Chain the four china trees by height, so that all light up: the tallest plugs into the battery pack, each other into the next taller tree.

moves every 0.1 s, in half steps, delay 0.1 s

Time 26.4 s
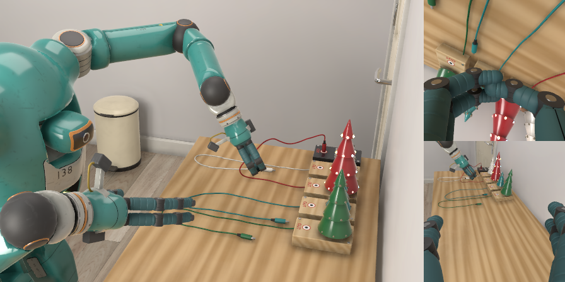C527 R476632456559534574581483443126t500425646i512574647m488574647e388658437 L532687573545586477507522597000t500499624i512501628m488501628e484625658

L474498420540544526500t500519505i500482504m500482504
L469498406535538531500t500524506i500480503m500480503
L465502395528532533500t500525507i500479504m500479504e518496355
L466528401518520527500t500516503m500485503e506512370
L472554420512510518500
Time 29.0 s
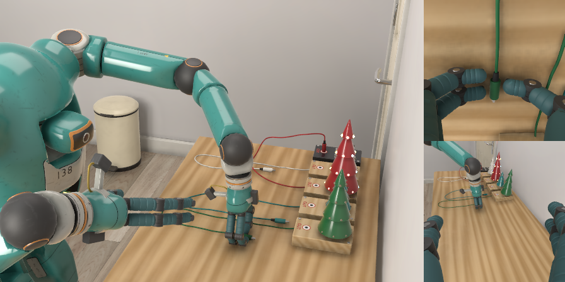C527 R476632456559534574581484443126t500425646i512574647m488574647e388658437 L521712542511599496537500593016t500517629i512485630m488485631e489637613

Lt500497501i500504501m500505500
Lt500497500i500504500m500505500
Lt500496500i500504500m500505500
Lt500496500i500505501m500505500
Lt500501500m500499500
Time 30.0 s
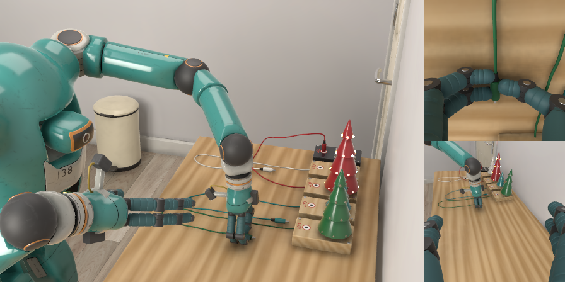C527 R476632456559534574581484443126t500425646i512574647m488574647e388658437 L521712542511599496537500593003t500512628i512492629m488491630e489637613

hold
Lt500480485i500516490m500519488
Lt500479485
L500498500
L498486500
L498468500
L496444501498494498500e505462513
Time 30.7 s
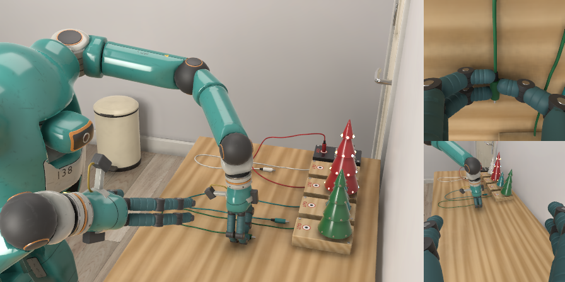C527 R476632456559534574581484443126t500425646i512574647m488574647e388658437 L521710542511599496537500593003t500512629i512492630m488491631e490636613

L493426504495484495500
L496416511490468490500
L505418521483452487500
L519440539474444485500
L529468551468444484500
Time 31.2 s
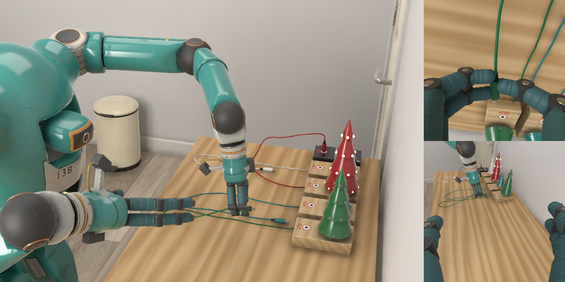C527 R476632456559534574581484443126t500425646i512574647m488574647e388658437 L521689545521597490510508599003t500512629i512492630m488491631e491624626

L534490552462446486500
L533496548457448489500e487512593
L530500545452452494500e483518592
L530500543448454497500
L527504541445456502500
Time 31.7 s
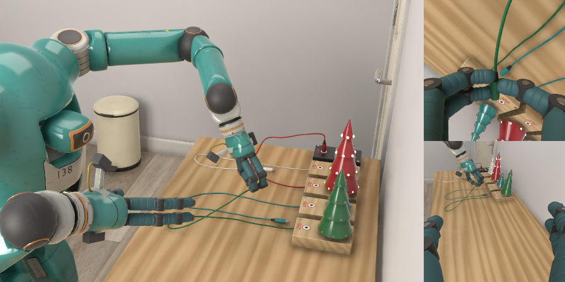C527 R476632456559534574581484443126t500425646i512574647m488574647e388658437 L530687558540586468467546582003t500511629i512492630m488491631e487629651

L527498539444460506500
L527498537445464510500
L526498535443464512500
L524500536442466515500
L524500536442468517500
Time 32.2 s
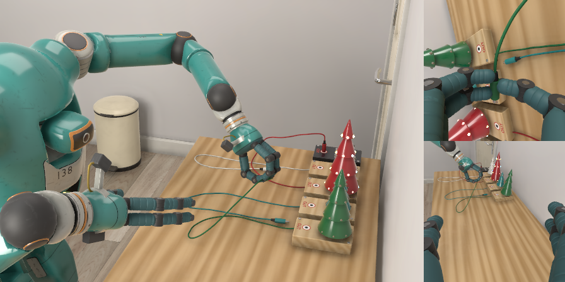C527 R476632456559534574581483443126t500425646i512574647m488574647e388658437 L538686567550566444440573532003t500511629i512492630m488491631e477639670

L527498537441470521500
L527498537442472523500
L526498535442472523500
L527500537442472523500
L527500539442474523500
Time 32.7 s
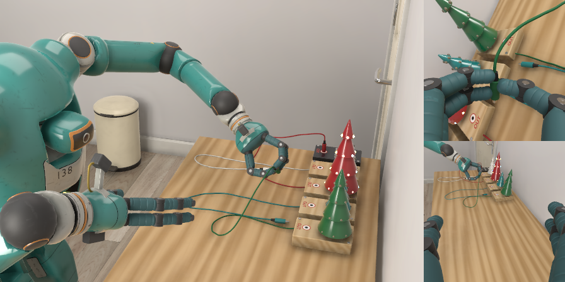C527 R476632456559534574581484443126t500425646i512574647m488574647e388658437 L545685577557541429425560474003t500511629i512492630m488491631e467652680

L530500543442474525500
L534500546442474525500
L541502546443474523500
L556512541445474520500
L570520532452478516500
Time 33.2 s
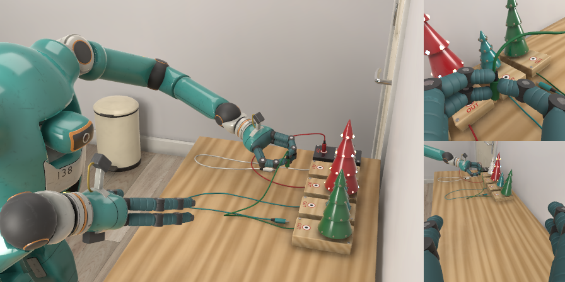C527 R476632456559534574581483443126t500425646i512574647m488574647e388658437 L555684590568516429427518434003t500511629i512492630m488491631e459665680

L574528511472486510500
L566532494488494503500
L543532491
L521526495500498500500
L508516500
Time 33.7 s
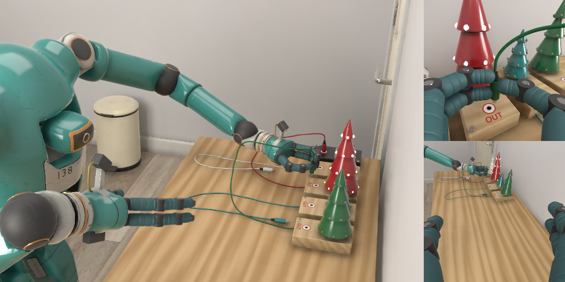C527 R476632455559534574581484443126t500425646i512574647m488574647e388658437 L570692591573507432432500427003t500511629i512492630m488491631e469663670

hold
hold
L500500498
hold
hold
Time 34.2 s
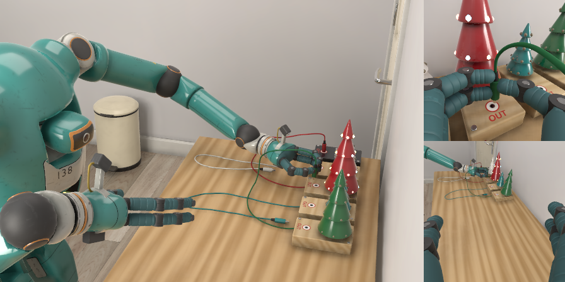C527 R476632456559534574581484443126t500425646i512574647m488574647e388658437 L571693591574507433433500426003t500511629i512492630m488491631e469663670

L502504498502500498500
L505510497503500497500
L507514496505500495500
L507512496
L503512497502500498500
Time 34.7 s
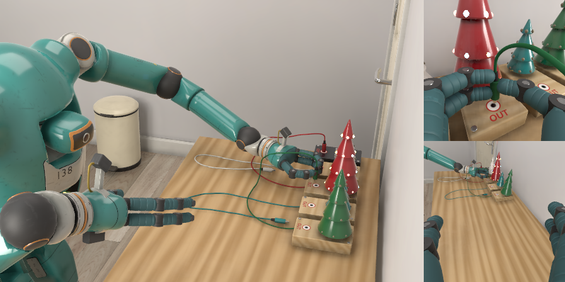C527 R476632456559534574581484443126t500425646i512574647m488574647e388658437 L572696590574507433433504426003t500511629i512492630m488491631e470664668

L502510500
L500512500
L500512500
L500520500502500502500
L498526500
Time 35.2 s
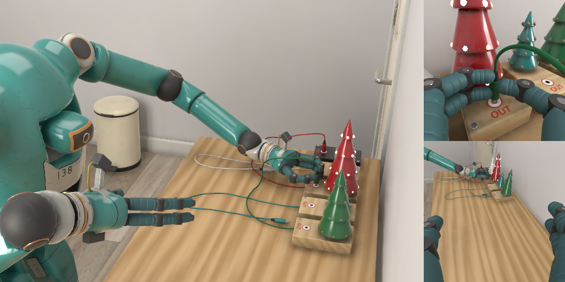C527 R476632456559534574581483443126t500425646i512574647m488574647e388658437 L572698590574506433433505426003t500511629i512492630m488491631e471665666

L498532502503500503500
L497538503
L497530503
hold
hold
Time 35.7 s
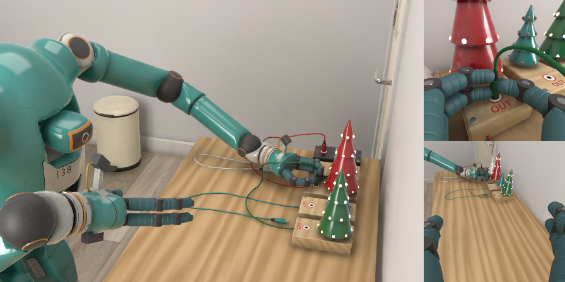C527 R475632456559534574581484443126t500425646i512574647m488574647e388658437 L572700590574506433432505426003t500511629i512492630m488491631e471665665

hold
L498516502
L500504500500500500500
L500502500t500485489i500511493m500513491
Lt500498496i500498498m500500497
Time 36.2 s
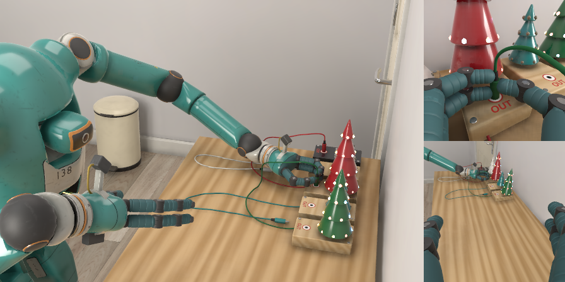C527 R476632456559534574581484443126t500425646i512574647m488574647e388658437 L572700590574506433432505426003t500511629i512492630m488491631e471665666

Lt500508500i500490500m500491499
Lt500509501i500488501m500490500
Lt500510502i500489502m500490501
Lt500505501i500495501m500495501
Lt500501500
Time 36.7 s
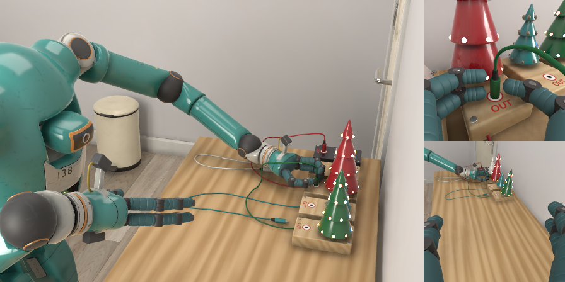C527 R476632456559534574581483443126t500425646i512574647m488574647e388658437 L572700590574506433432505426023t500521630i512481630m488481630e471665665

L498500500m500501500
L490500508m500501500
L480498519t500494500i500504500m500504500
L468496532i500505500m500505500
L458492540502500500500i500505500m500505500
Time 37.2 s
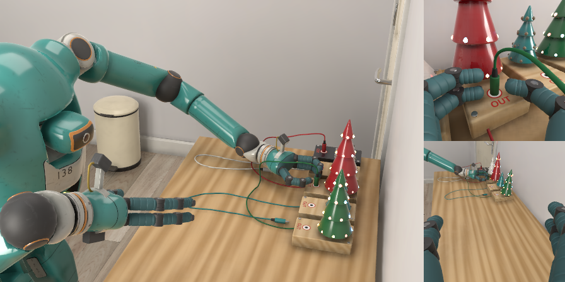C527 R476632456559534574581483443126t500425646i512574647m488574647e388658437 L569699593574506433433505426019t500518630i512482631m488482631e467666671

L447488546513506495500t500497500i500505500m500505500
L445486547526510486500t500497500i500505500m500505500
L457486536538516479500i500505500m500505500
L472490520549522473500t500497500i500505500m500505500
L483488514554526468500t500496500i500505500m500505500
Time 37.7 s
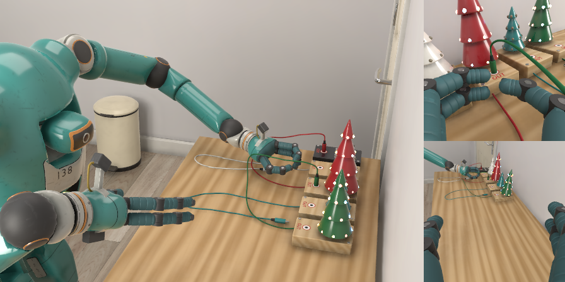C527 R475632456559534574581483443126t500425646i512574647m488574647e388658437 L557696603569514429429529436007t500513630i512489631m488489631e461655684

L486492511554526468500t500496500i500505500m500505500
L488490509552526466500t500496500i500505500m500505500
L489490506550526465500t500495500i500505500m500505500
L491490506550528465500i500505500m500505500
L493490506549528463500t500495500i500505500m500504500
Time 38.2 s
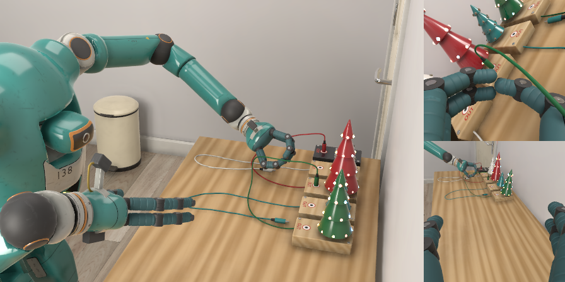C527 R476632456559534574581483443126t500425646i512574647m488574647e388658437 L553694606558530424435574479000t500507630i512496631m488496631e464639686

L493490506549530463500t500495499
L493492506547530463500t500499499i500501499m500501499
L495488505545530462500t500493495i500506496m500506496
L495492503545532462500t500486489i500512492m500512492
L495492503545534462500t500480483i500517488m500518488
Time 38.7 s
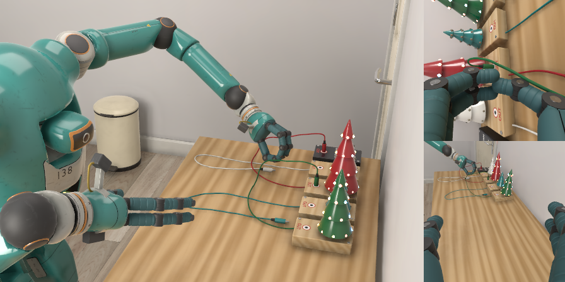C527 R476632456559534574581483443126t500425646i512574647m488574647e388658437 L551691607551544426468589531000t500505630i512498631m488498631e466628685

L493492504545534462500t500480482i500517487m500518487
L491492504543534462500t500502501i500496501m500496501
L491492504541534462500t500507504i500493503m500492503
L490494502541536462500i500492503
L493494504541538462500
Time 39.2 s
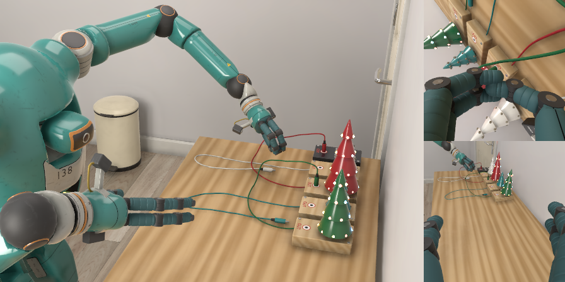C527 R476632456559534574581483443126t500425646i512574647m488574647e388658437 L549689608546556431515572568000t500500626i512500629m488501629e467619684

L491496504541540462500t500507504i500494502m500494502
L490496502541540464500t500508504i500494502m500493502
L490496502541540464500
L490496502540542467500i500493503
L488496503540544469500t500509504i500493503
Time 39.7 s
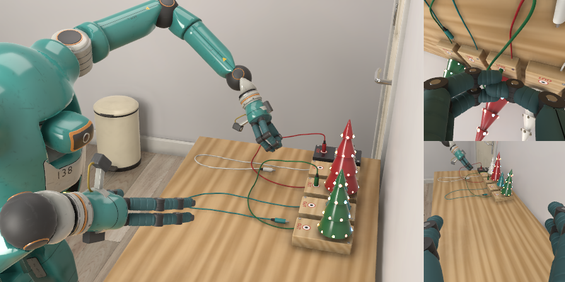C527 R476632456559534574581483443126t500425646i512574647m488574647e388658437 L546688609543566439561529574000t500499625i512500628m488500628e467612682

L488496501540544469500m500493503
L488496501541546471500t500509504
L487498499541548473500m500492503
L487498499542548475500t500509504i500492503
L487498499540548477500
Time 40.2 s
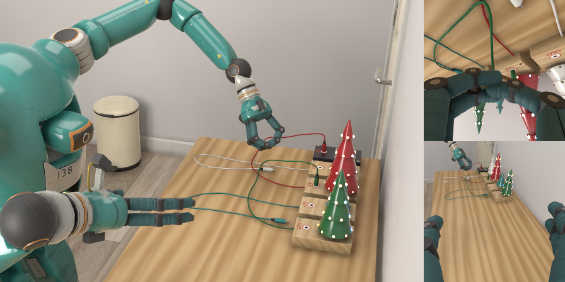C527 R476632456559534574581484443126t500425646i512574647m488574647e388658437 L543687610538577449589484543000t500500624i512500628m488500627e468606679

L485498499541550481500t500509504
L485500497542550485500i500491504m500491504
L485500495541552489500t500514504i500487504m500487504
L481504496542554495500t500521506i500480505m500479505
L479508496542554503500t500526505i500476505m500476505
